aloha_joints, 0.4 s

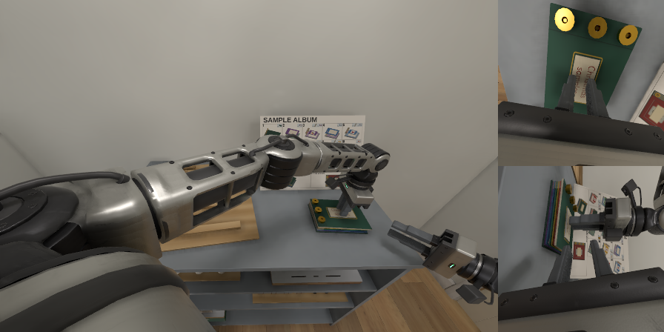R joints 75 33 -120 54 27 61 132, 559 -107 88, 19 97 -15, -12 17 98, 30. L joints 81 -6 -99 30 92 -79 -20, 579 25 53, -1 1 -100, 83 56 0, 17. Torso joints 467. Base. Camera 108 53 504, 63 49 -60, 62 -79 0
[1.411, -0.100, -1.729, 0.517, 1.613, -1.372, -0.346, 0.16, 1.313, 0.571, -2.103, 0.942, 0.466, 1.058, 2.306, 0.27, 0.467, 0.000, 0.000, 0.000]

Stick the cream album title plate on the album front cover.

[1.392, -0.122, -1.728, 0.472, 1.607, -1.361, -0.368, 0.16, 1.311, 0.569, -2.103, 0.937, 0.466, 1.060, 2.307, 0.27, 0.467, 0.000, 0.000, 0.000]
